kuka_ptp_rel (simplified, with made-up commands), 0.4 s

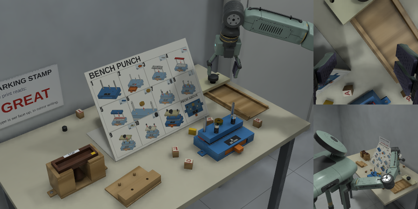R joints 65 102 -74 94 92 -101 -98, 754 -179 949, 15 -13 -98, -79 -61 -4, 84. Torso joints 590. Base. Camera 171 993 1657, 50 -66 -55, -80 -60 -1

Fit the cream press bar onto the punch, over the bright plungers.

PTP_REL {A1 -8.96, A2 -1.33, A3 -4.91, A4 -24.88, A5 -0.40, A6 -0.72, A7 13.82}
